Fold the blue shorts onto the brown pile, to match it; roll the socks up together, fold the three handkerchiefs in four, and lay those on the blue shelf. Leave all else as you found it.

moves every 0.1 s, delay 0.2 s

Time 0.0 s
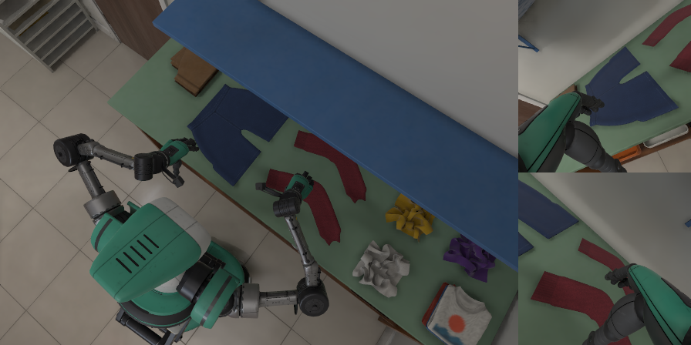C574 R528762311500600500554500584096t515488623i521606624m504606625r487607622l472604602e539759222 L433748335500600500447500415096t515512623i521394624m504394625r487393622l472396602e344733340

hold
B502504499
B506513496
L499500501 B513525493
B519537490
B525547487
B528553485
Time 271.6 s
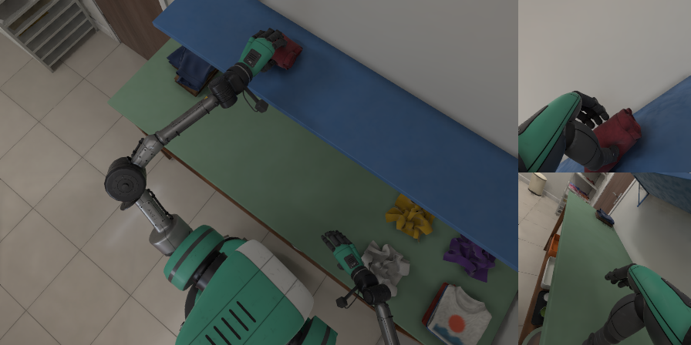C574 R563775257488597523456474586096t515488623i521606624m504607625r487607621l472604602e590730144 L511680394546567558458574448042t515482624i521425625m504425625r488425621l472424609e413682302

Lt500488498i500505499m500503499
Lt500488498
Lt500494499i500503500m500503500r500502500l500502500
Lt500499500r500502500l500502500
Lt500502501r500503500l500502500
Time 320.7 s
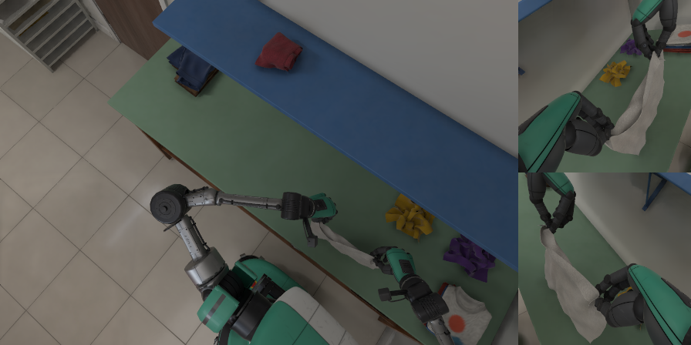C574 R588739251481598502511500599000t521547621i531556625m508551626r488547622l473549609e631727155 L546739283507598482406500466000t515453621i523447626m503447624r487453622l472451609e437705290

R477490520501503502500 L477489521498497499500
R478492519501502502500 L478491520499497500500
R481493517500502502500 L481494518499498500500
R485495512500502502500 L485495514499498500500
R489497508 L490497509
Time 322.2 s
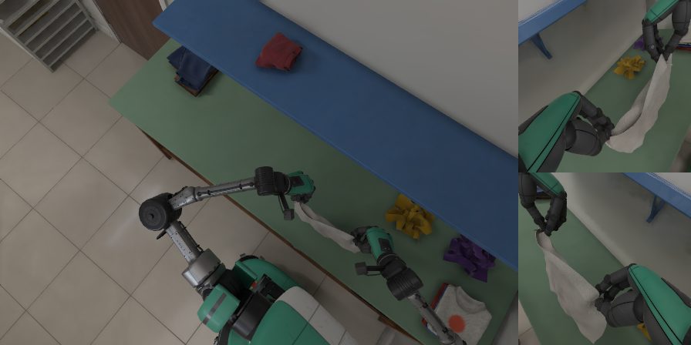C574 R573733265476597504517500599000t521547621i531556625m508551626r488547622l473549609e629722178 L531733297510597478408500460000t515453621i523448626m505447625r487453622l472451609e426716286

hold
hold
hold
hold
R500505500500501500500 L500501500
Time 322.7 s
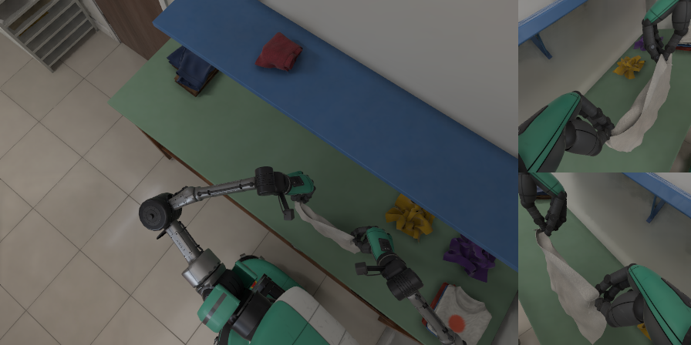C574 R573733265476597504517500599000t521547621i531556625m508551626r488547622l473549609e629722178 L531733297510597478408500460000t515453621i523448626m505447625r487453622l472451609e426716286

R501511500 L500503500499499500500
R502519500500501500500 L501506501499498500500
R502523500500501500500 L501508503500498499500
R502525501500502500500 L502510504500498499500
R503524502500502500500e502508493 L503511504500498500500
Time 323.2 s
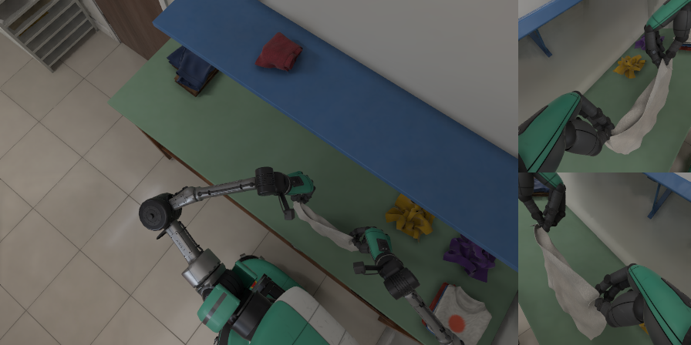C574 R573739265476597504518500598000t521547621i531556625m508551626r488547622l473549609e629724177 L532735297510597478409500458000t515453621i523448626m505447625r487453622l472451609e426717286

R503523503500502500500e502508494 L504513505500498500500
R504521504501502500500e501507496 L505514506500498500500
R506520507500503500500 L506516509500497500500
R508519510500503500500 L508516512500497500500
R510518512500503500500 L510518515500497500500e506496504
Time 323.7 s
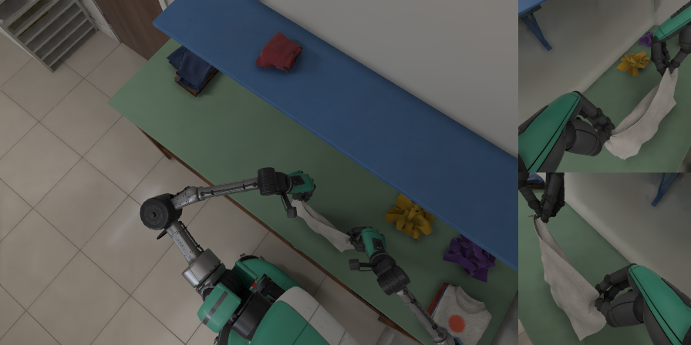C574 R575751266477597505522500598000t521547621i531556625m508551626r488547622l473549609e630729174 L534741300511597478411500455000t515453621i523448626m505447625r487453622l472451609e426718286

R511518512500503500500 L512519516500497500500
R510516513500503500500 L512518516501497499500
R510517513500503500500 L511518515501497500500
R509516512501503499500 L511518516501496500500
R509515512501503499500 L512517515501496500500
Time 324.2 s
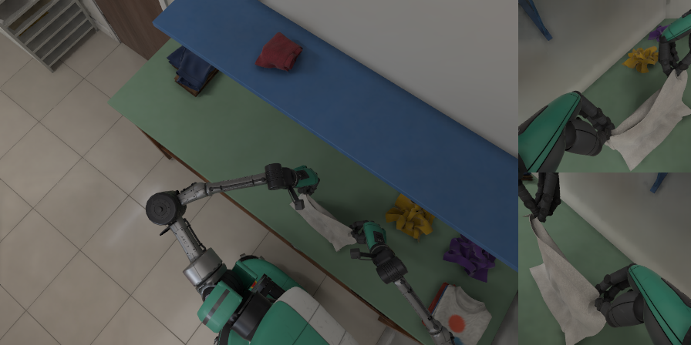C574 R580760273477597506527501596000t521547621i531556625m508551626r488547622l473549609e630733175 L540751308512597478413500451000t515453621i523448626m505447625r487453622l472451609e429717289

R509515512500503499500 L511516515501497500500
R510514512500503499500 L511516514501497500500
R509513512500503499500 L511516515501497500500
R509514512500503499500 L512515515502497500500e515493506
R509514512500503499500 L512516515502497501500e514494506
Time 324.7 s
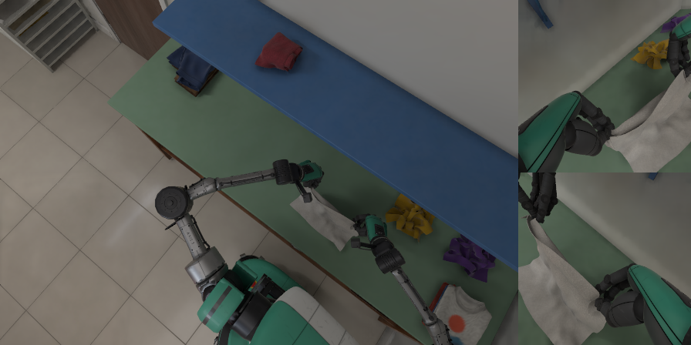C574 R586768280478597507533500595000t521547621i531556625m508551626r488547622l473549609e629737179 L546760317513597480416500445000t515453621i523447626m505447625r487453622l472451609e437716293

R509513512500503499500 L512515515501496501500
R509512513500503499500 L511516515501496500500
R510512513500503499500 L512515516501497500500
R510513513500503498500 L512515515501498500500
R510513513500503498500 L512515515501497501500
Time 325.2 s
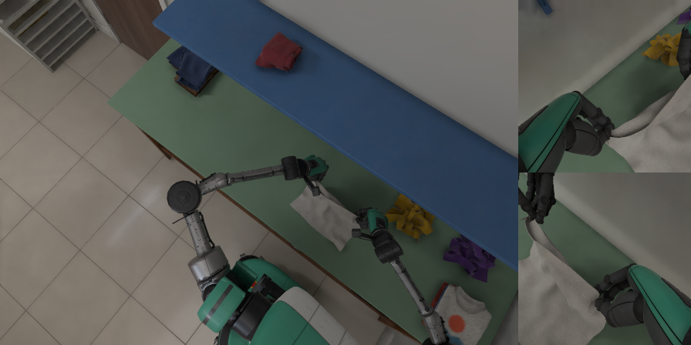C574 R590775286480598508537500593000t521547621i531556625m508551626r488547622l473549609e628739182 L552768324513598482419500441000t515453621i523447626m505447625r487453622l472451609e443714296

R510512514500502499500e497501509 L511515516502497501500
R510511514500502499500 L512515516
R510511514500502499500 L512515515501498500500e519499505
R510511513500503499500 L512515515501497500500
R511511513500503499500 L512514516502497500500
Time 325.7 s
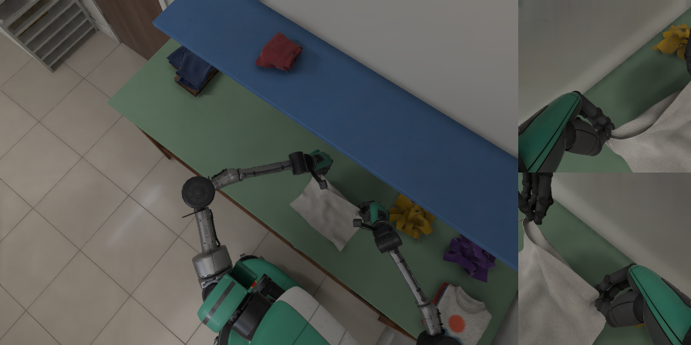C574 R596782294483598508541500591000t521547621i531556625m508551626r488547622l473549609e625741188 L559777333512598484421500438000t515453621i523447626m505447625r487453622l472451609e454715300

R511511514500502499500 L512515516501497501500
R511510515500502499500 L512514517
R510510514500502499500 L512513516501498500500
R510508513500502499500 L511512515501498499500
R509506511500502500500 L510510513501497500500
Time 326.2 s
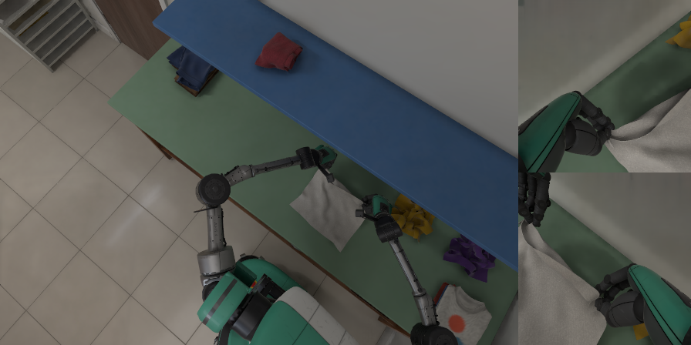C574 R602787300484598508545500589000t521547621i531556625m508551626r488547622l473549609e623742192 L565784341511598486424499435000t515453621i523447626m505447625r487453622l472451609e463717301

R507504509 L507508510
R504503506501501500500m497486492 L506505507
R502501503
Rt500529482i489480491
Rt501529482i489480491m501487493
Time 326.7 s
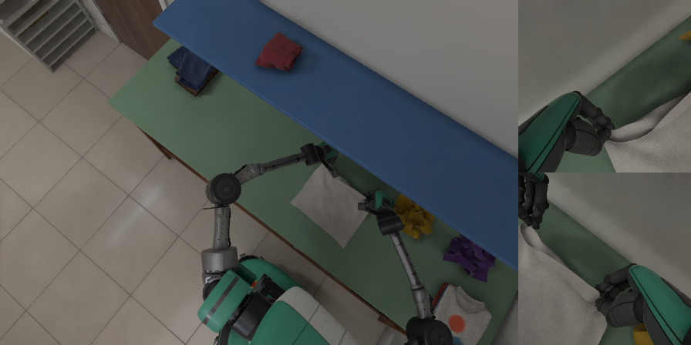C574 R605790305484598508547500588000t520547621i530556625m505550626r488547622l473549609e621744196 L569788346511598486426499433000t515453621i523447626m505447625r487453622l472451609e470720302

Ri491478490
Ri495475488
Ri494475489
hold
Ri497473488
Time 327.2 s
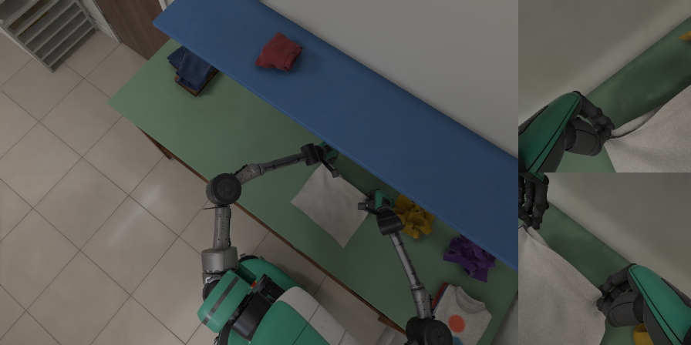C574 R605790305484598508547500588000t519548621i524559626m505550626r488547622l473549609e621744196 L569788346512598487426500433000t515453621i523447626m505447625r487453622l472451609e470721302

R499497498 L498497498
R498495496499498499500 L496494496501502500500
R496492493499496498500 L493490492501504501500
R494490491499495498500 L491488488501505501500
R492490489499494498500 L490488486502506501500e487491498
